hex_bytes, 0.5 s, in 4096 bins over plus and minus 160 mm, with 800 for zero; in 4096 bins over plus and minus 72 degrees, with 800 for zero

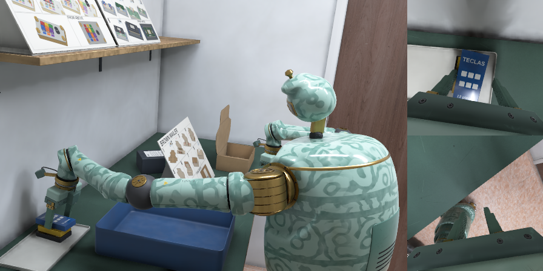R 310 591 1482, -1 100 0, 59 0 81, 40. L -406 631 1126, -21 98 3, 34 4 94, 80. Base. Camera 1499, 2 27 96, 100 -8 0

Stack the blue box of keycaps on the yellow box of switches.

800800800800800800A367B37818DF7D67F47DD45B800800800
